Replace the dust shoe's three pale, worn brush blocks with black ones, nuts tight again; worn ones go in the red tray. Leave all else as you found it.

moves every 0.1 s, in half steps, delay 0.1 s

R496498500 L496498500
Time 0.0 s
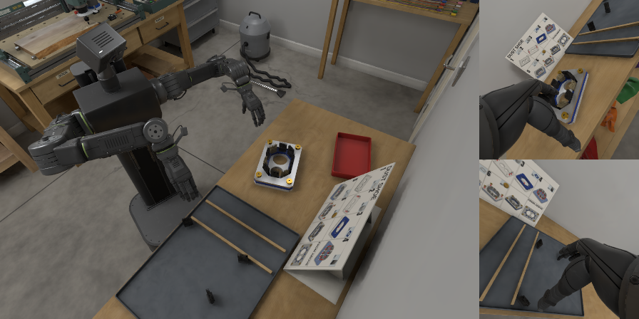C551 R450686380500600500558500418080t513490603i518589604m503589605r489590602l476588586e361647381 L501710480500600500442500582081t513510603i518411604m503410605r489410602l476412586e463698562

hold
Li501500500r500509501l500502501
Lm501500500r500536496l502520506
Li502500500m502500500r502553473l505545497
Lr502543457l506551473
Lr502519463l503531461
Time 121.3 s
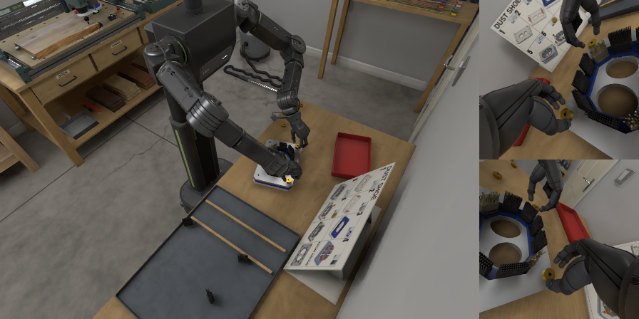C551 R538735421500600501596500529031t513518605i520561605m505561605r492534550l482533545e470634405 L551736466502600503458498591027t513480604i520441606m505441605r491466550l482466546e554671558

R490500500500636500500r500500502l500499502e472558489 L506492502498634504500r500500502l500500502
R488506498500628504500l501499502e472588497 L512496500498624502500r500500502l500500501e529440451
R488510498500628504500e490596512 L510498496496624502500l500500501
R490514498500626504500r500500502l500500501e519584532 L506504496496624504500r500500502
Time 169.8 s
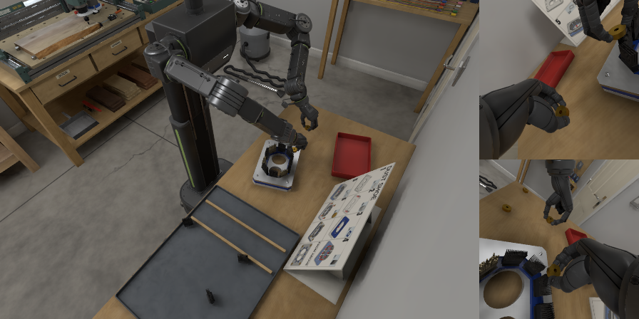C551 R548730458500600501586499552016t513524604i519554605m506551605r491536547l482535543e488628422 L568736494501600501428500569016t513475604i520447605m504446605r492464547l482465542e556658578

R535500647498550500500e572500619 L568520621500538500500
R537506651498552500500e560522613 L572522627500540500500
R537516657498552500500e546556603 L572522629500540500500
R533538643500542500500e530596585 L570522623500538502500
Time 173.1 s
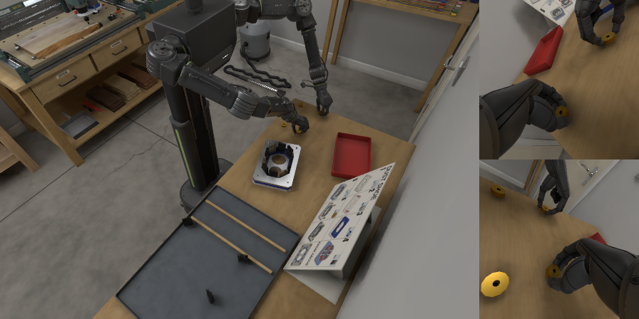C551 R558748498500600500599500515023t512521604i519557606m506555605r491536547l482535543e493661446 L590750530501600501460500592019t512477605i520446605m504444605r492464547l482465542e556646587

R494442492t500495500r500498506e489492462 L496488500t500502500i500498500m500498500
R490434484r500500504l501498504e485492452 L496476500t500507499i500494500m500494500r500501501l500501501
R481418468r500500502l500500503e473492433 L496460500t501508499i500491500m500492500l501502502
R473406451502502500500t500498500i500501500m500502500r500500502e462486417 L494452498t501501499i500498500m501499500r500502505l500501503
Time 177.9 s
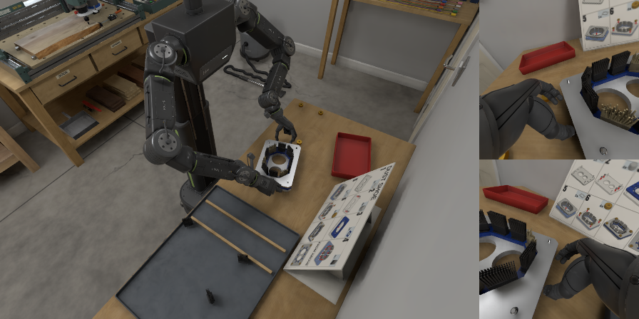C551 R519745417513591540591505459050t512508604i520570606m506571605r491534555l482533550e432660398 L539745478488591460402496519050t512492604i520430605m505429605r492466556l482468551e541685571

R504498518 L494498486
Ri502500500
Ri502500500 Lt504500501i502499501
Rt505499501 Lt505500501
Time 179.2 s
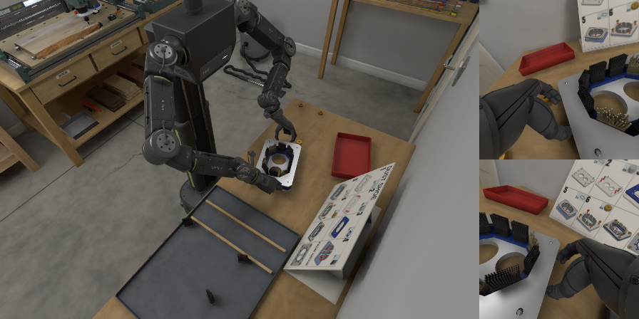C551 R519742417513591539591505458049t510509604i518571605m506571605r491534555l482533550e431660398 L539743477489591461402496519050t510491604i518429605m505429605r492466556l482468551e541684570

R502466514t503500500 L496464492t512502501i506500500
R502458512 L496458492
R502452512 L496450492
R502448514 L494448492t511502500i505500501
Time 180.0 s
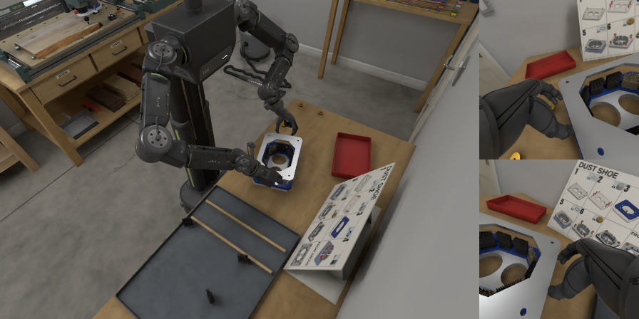C551 R519730417513591539591505458048t507510604i516572605m506570605r491534555l482533549e428653395 L539730477489591460402496519050t513492605i521429606m505429605r492466556l482468551e545680571

hold
Lt506501500i502499500m500501500
L494494494t502500500i500499499r500500499l500500499
Lt501499500i500499499
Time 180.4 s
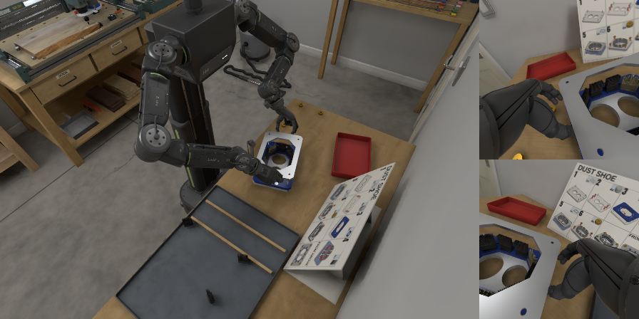C551 R519729417513591539591505458048t507511604i516573605m505570605r491534555l482533549e428652395 L539729477489591460402496519049t511492605i519429606m505430605r492466555l482468550e545680570

Lt502499500i501500500
Lr500500499l500499499
R502498514 L496496498
R506496526502500498500 L504496508498504500500
R513496542 L514496524498506500500
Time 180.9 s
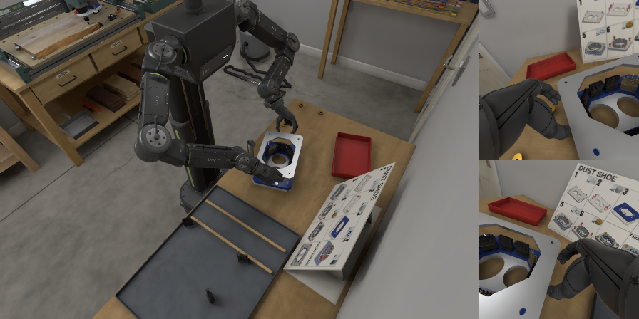C551 R520729418513591539591504458048t508510604i517572605m505570605r491534555l482533549e428653395 L539729477489591460402496519048t508490604i517428605m505430605r492466554l482467549e545680571

R519496562502504498500 L527496543498508500500
R526498580502504500500e530534513 L535496557498510500500
R530498589502506500500e534538515 L541498567498510500500
R532496593502506498500e542542519 L545496571498512500500
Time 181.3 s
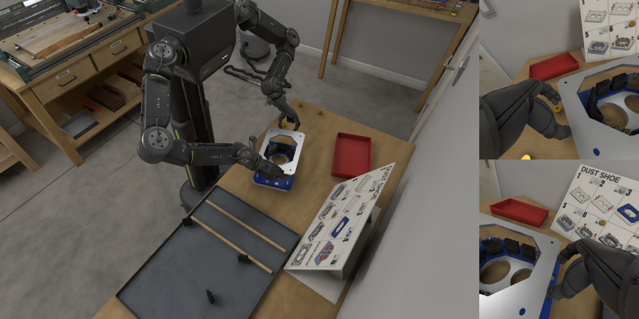C551 R522729425514591539589505456048t508510604i517572605m506570605r491534555l482533549e431657397 L543729484488591461402496522048t508490604i517428605m505430605r492466554l482467549e546674580

R534496595502508498500e544546523 L545496571498512500500
R532496595502508498500e546546525 L547496571500512502500
R532496595502508498500e551546529 L545496571500512502500
R532496597502508498500e553546533 L545496571498512500500
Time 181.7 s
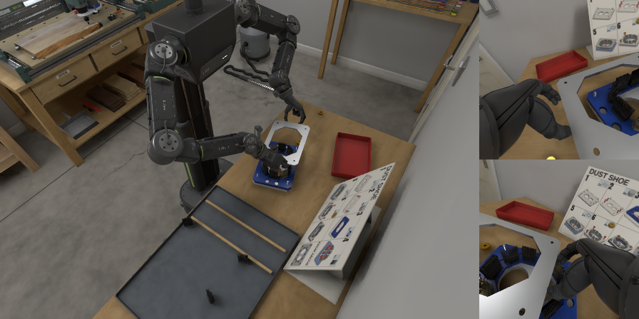C551 R527729438516591538587505451049t508510604i517572605m506570605r491534555l482533549e437664400 L551729496485591462404496527048t508490604i517428605m505430605r492466554l482467549e546664592

R532496597502508498500e555544535 L545496573498512500500
R532496597502508498500 L543496573498512500500
R530496597502506498500 L543496571498512500500
R532496595500506498500 L543496571498510500500
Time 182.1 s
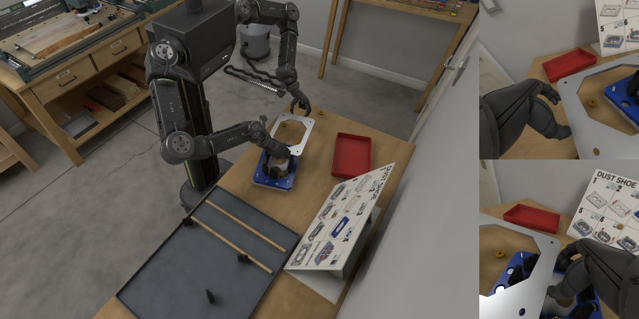C551 R532729451518591537584505446049t508510604i517572605m506570605r491534555l482533549e444671406 L559729507483591462405496532048t508490604i517428605m505430605r492466554l482467549e545654601

R532496595500506498500 L543496569498512500500
R532496595502508498500e563536555 L543496569500512500500
R530496595502508498500e563534557 L543496569500512502500
R530496595502508498500e563532561 L543496569498512500500
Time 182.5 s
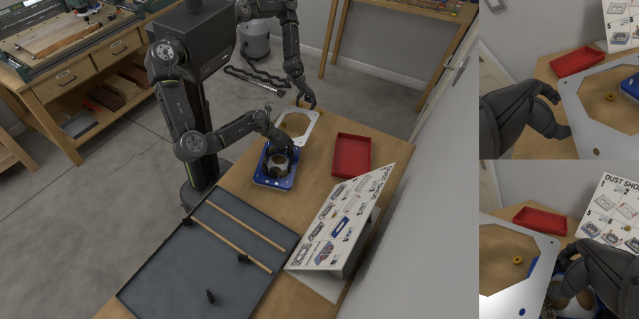C551 R537729464520591536581505442049t508510604i517572605m506570605r491534555l482533549e453676413 L566729519482591463407496537048t508490604i517428605m505430605r492466554l482467549e542646607

R532496595502506498500e563532565 L543496569498510500500
R532496595502508498500e561528569 L541496569498510500500
R532496595502508498500 L541496569498512500500
R530496593502508498500 L539496567498512502500
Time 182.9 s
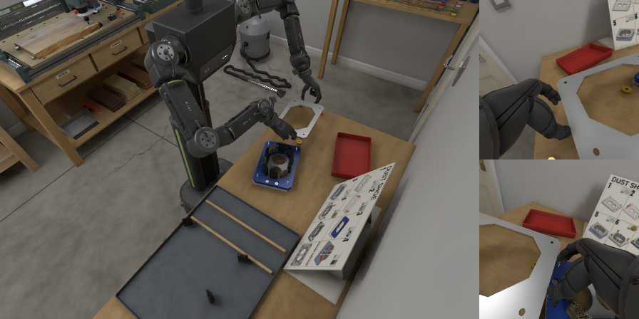C551 R542729478522591535578505438049t508510604i517572605m506570605r491534555l482533549e462681423 L574729531480591464409496541048t508490604i517428605m505430605r492466554l482467549e540640610

R526496582 L533496555
R519496568500504498500 L525494542498508500500
R515494554 L519494532
R513494548500502498500 L514496526500506500500
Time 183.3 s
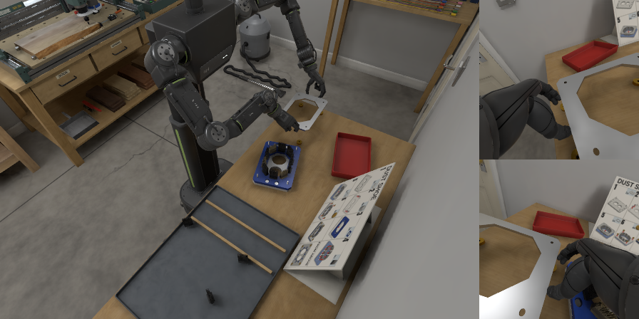C551 R546729489524591534576504435049t508510604i517572605m506570605r491534555l482533549e467684432 L580729540478591465411495545048t508490604i517428605m505430605r492466554l482467549e539637612

R513498544502502498500 L512500524500506500500
R513506544e525504538 L512506522498506500500e502502496
R513512542502502498500e523504538 L510514520498508500500e504508494
R511522538 L510522518e504520494
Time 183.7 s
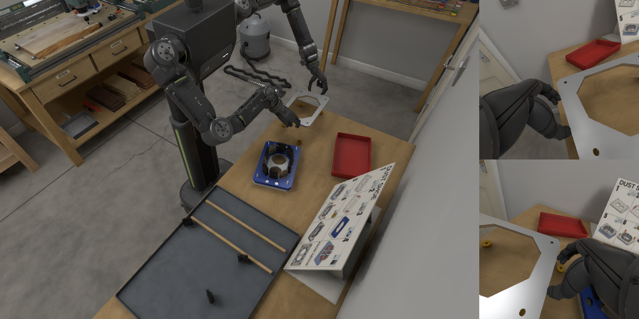C551 R548729494525591533574504433049t508510604i517572605m506570605r491534555l482533549e470685438 L583730545478591466411496546048t507490604i517428605m505430605r492466554l482467549e539636612

R509532530 L506532510e506528490
R504546520 L502546502e510542484
R502556514 L498560496e508558482
R500562510 L494566494e498566486
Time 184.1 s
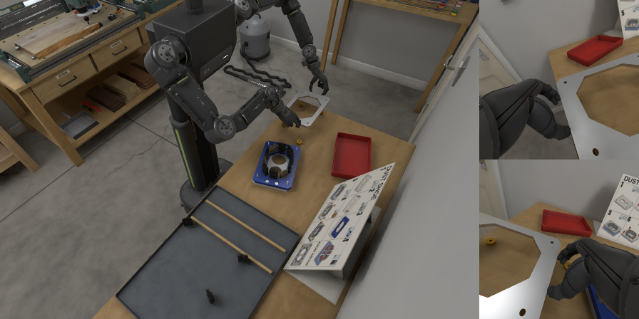C551 R549735498525591533573504432049t507510604i517572605m506570605r491534555l482533549e471687441 L585735548477591466412495548048t507490604i517427605m505430605r492466554l482467549e540641610

R500558508 L490562494
R500548508 L490552494
R498534508 L490540494
R498524508 L490528494
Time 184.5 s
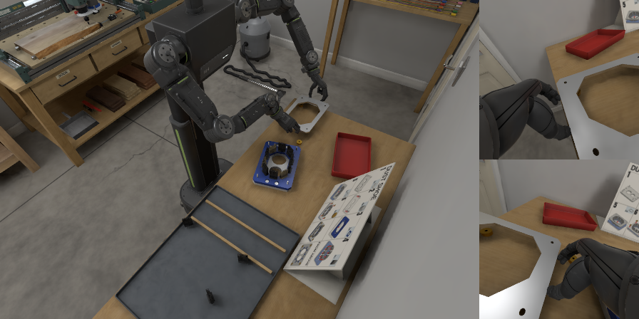C551 R549744498525591533573504432049t508510604i517572605m506570605r491534555l482533549e470689444 L585744548477591466413496548048t507490604i517428605m505430605r492466554l482467549e539649609

R500518508 L490520494
R500514508 L490514494
L490510492
hold
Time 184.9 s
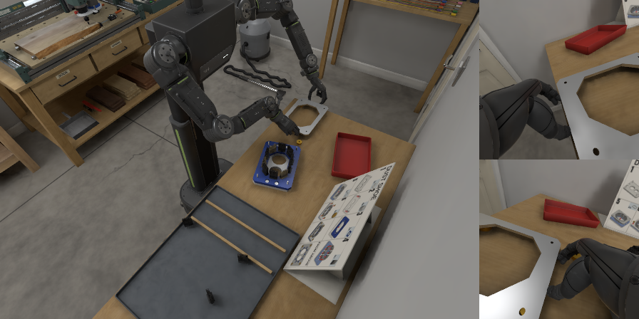C551 R549748498525591533573504432049t508510604i517572605m506570605r491534555l482533549e469690445 L585748548477591466412496548049t508490604i517428605m505430605r492466554l482467549e538652608

hold
R500500506
hold
R500498506500498500500
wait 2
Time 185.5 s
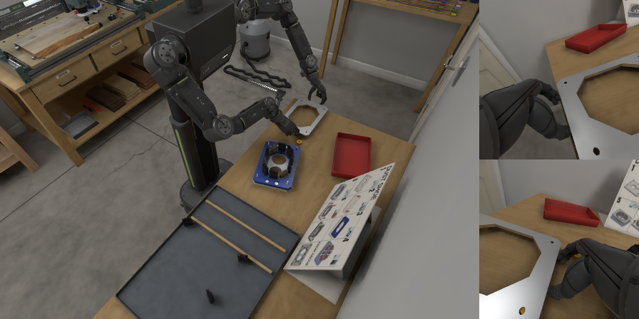C551 R549748498525591533573504432049t508510604i517572605m506570605r491534555l482533549e469690446 L585748548477591466412496548049t508490604i517428605m505430605r492466554l482467549e538652608

hold
R494498498 L496500498
R490498492 L502498506e492512502
R484496484 L508498514
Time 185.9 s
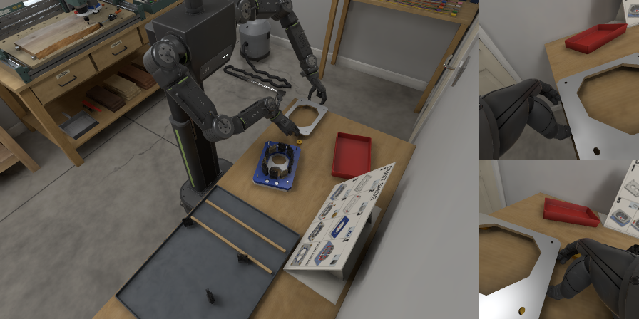C551 R548748498525591533574505432049t510509604i519572605m506570605r491534555l482533549e469690445 L585748549477591466413496548049t510490604i518428605m505430605r492466554l482467549e538653608

R482492480 L510492518
R484474482i500499500 L508472518
R488454486t500499500m500501500r500500501l500500501e501486470 L506452512t500501500m500499500r500500501l500500501
R492438492t500499500 L502438508e500452518
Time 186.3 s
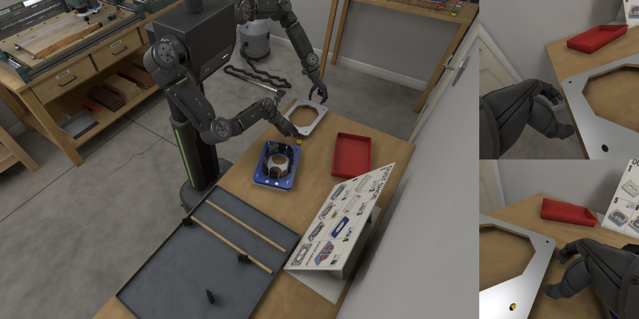C551 R546745495525591533574504433049t512509604i520570605m506570605r492534555l482533549e467689441 L587745551476591466413496549049t513491605i520429606m505430605r492466554l482467549e537651610

R494438494 L502436504r500500501e500452516
R496452496 L500452502t500501500
L498470500l501501500
hold
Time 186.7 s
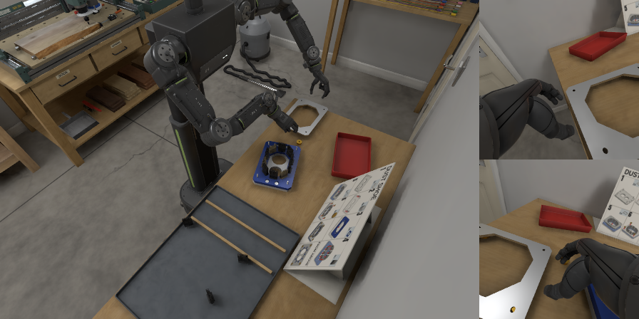C551 R546737494525591534574504433050t512508604i520570605m506571605r492534555l482533550e468687438 L588738552477591466413496549050t513492605i520429606m505429605r492466555l482467550e537645612

hold
hold
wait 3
R496498498 L496496498
R496498496
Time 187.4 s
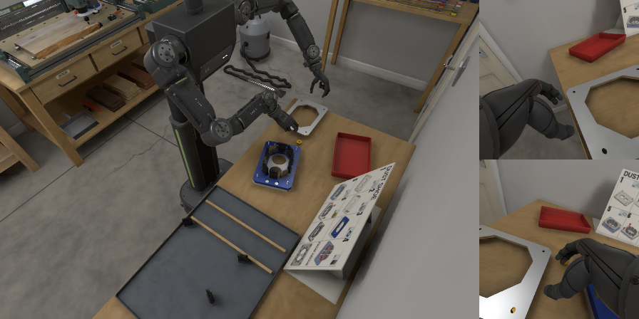C551 R546737494525591533574504433050t512508604i520570605m506571605r492534555l482533550e468687438 L588737552476591466413496549050t512492605i520429606m505429605r492466555l482468550e537644612

hold
hold
hold
hold
R486486488 L492486494
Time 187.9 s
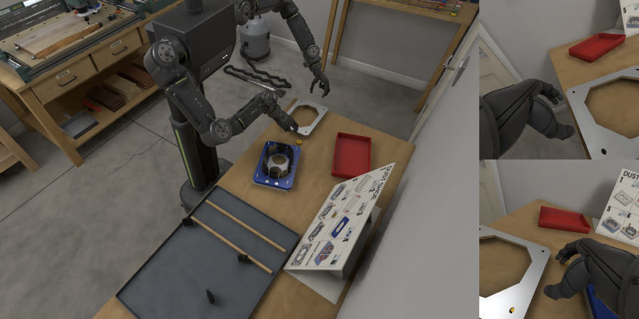C551 R546737494525591533574504433050t512508604i520570605m506571605r492534555l482533550e468687437 L587737551476591466413496549050t512492605i520429606m505429605r492466555l482468550e537644612

R471470473t500503500i500497500m500497500 L488474486
R451452451t500506500i500495500m500492500 L480456476
R435444433i500495500m500495500e453478423 L473444466t500497500i500502500m500503500
R429452427498504502500t500505500i500495500m500495500e449478423 L467446461502502500500t500495500i500507500m500505500
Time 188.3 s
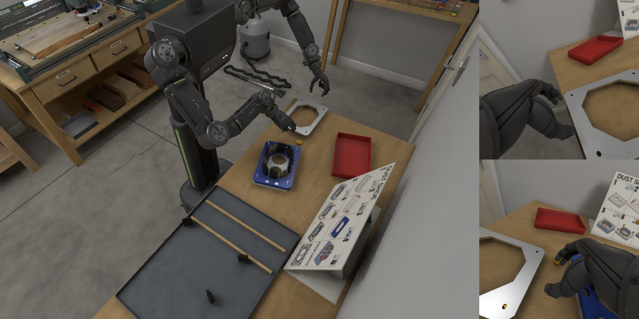C551 R540731488525591533574504433040t512513604i520566605m506565605r492534555l482533550e464686430 L585732549476591466413496549049t513491605i520430606m505430605r492466555l482468550e538639612

R429468427496506504500t500504500i500495500m500496500e449478433 L465454457502504498500i500510500m500505500
R433480433494508504500t500504500 L465464453502506498500t500496500i500505500m500505500
R431488429492508506500i500499500m500499500e445478445 L461472447504508496500t500496500i500504500m500505500
R416494414490510508500t501500500m500499500e459442423 L449480429508514494500t500496500m500504500
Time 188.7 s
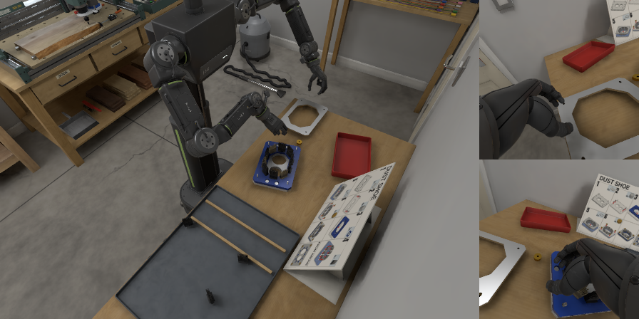C551 R530727477525592530572504430031t512517604i520561605m506561605r492534555l482533550e455682420 L580726542476592468414496552036t513486605i520438606m505437605r492466555l482468550e538635613

R402496398490512510500t500502500i500499500m500498500e466406405 L436486413510518492500t500499500m500501500
R390498384488514510500t501510498i500495499m499495498r500500498l500501498e458394401 L430490403512520488500t500495499i499503499m500502499
R384500378488516512500t500502500i500499500m500499500r500501500l500501500e434406413 L426494399512522486500t500499500i500500499m500501500
R382500376488516512500t500498501m500502501r500500501e407424430 L426496399512522486500t500497500i500502500m500502500
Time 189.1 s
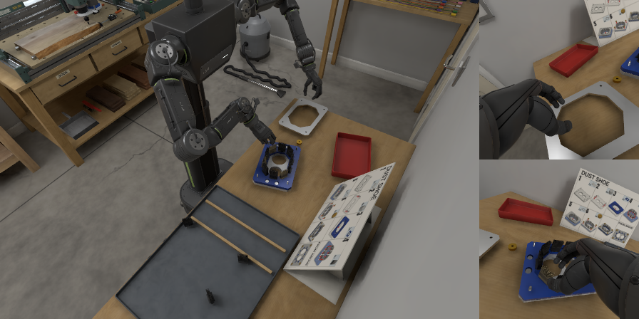C551 R515727461522595523567503426023t513523604i520559605m505558604r492534554l482533549e448669406 L571725529477594476420496560029t513482604i520441605m505439605r492466555l482468550e539641611

R382498378490518514500r500500501l500500501e387436442 L424496399510522486500t500500501i500499500m500500501
R384498378490516514500e373440454 L424496399510522488500
R384498378490516514500t500499500e367438465 L424496399510524488500
R384500378488516512500e366436477 L424496399512524486500
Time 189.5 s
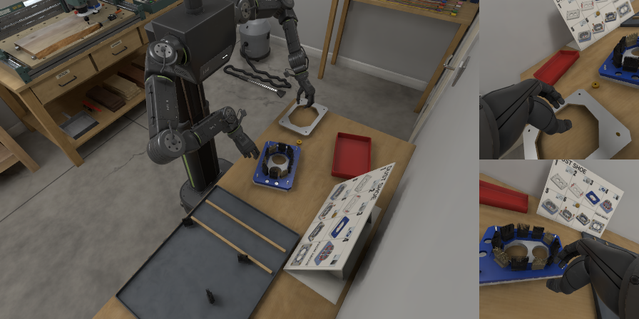C551 R497727441518597517560503420030t513518605i520560605m505561606r492534556l482533550e430659398 L560725513481597484427498569030t513482605i520440605m505439606r492466555l482468550e540654606

R384500380488516512500e364432487 L424498399510524486500t500500499
R384500380488516512500e364434501 L424498399510524486500
R384498380490516514500e368430511 L422498399510524486500
R384498380490516514500 L422496401510524486500
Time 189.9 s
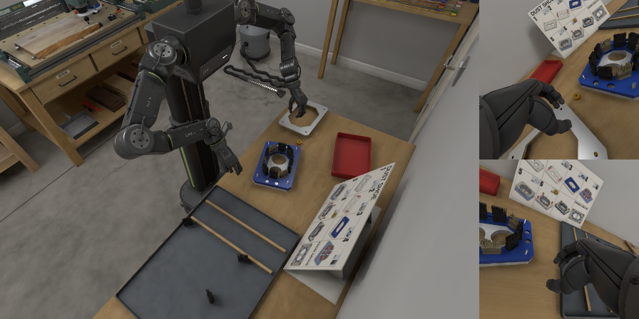C551 R480727422513599510553502415030t513518605i520560605m505561606r492534556l482533550e408649396 L549725498487599491437498577030t513482604i520440605m505439606r492466555l482468550e541668595

R384498380490516514500 L422498401508522486500e504578396
R386500382490516514500 L424496401508522484500
R386498380490516514500 L424498401508522484500
R386500380490516514500 L426502403506524484500
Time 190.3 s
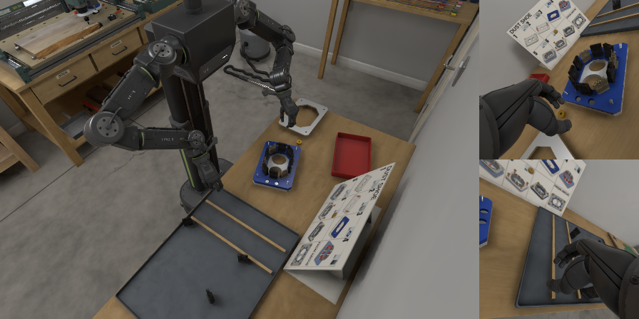C551 R462727403506600504546501411030t513518605i520560605m505561606r492534556l482533550e391639401 L537725483495600497446499584030t513482604i520440605m505439606r492466555l482468550e542680578

R388504384492514512500 L430508409506520488500
R394514392494510508500 L438516421504514492500
R408522406496506506500 L449522437
R425524425 L461524453
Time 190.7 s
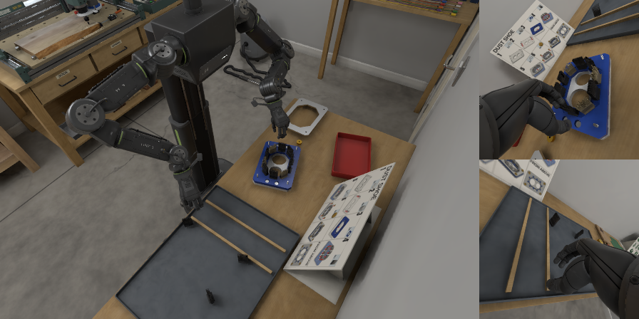C551 R446729386501600501540501408030t513518605i520560605m505561606r492534556l482533550e381633407 L528727470500600501454499589030t513482604i520440605m505439606r492466555l482468550e539688563

R445520447498502502500 L473520466
R467512471 L484512482
hold
hold
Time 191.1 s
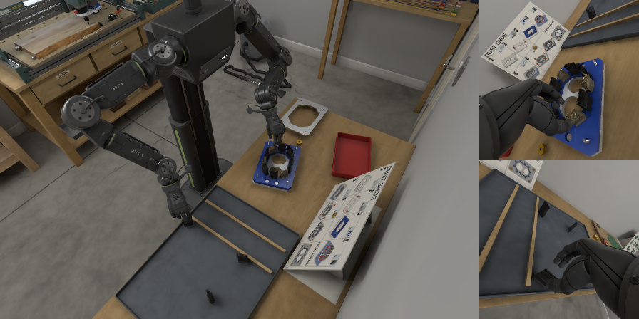C551 R439732379500600501539501408030t513518605i520560605m505561606r492534556l482533550e379632408 L524730465500600501454499589030t513482604i520440605m505439606r492466555l482468550e536691558

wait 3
R500498502
R502498504 L502500504
hold
hold
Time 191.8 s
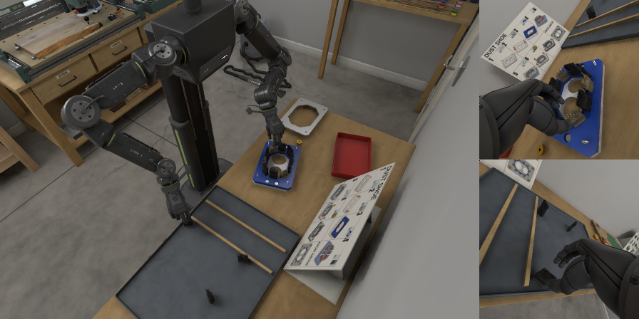C551 R439732379500600500539500408030t513518605i520560605m505561606r492534556l482533550e379632408 L524730465500600501454499589030t513482604i520440605m505439606r492466555l482468550e536691558

hold
hold
L500512502
L500526502
L500538502498500500500e494504504
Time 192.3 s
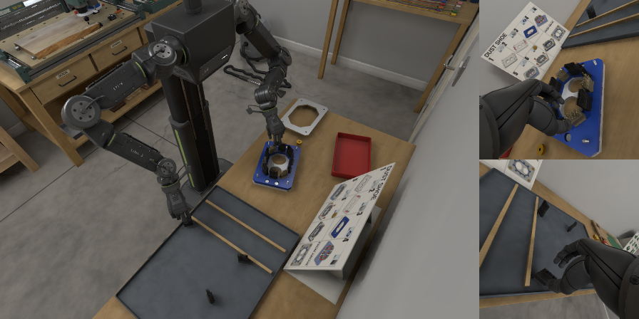C551 R439732379500600500539500408030t513518605i520560605m505561606r492534556l482533550e379632408 L524730465500600501454499589030t513482604i520440605m505439606r492466555l482468550e536691559

L498544504
L498544504
L498542504t500498500i500501500m500504499
L498530502t500496500i500504500m500506499
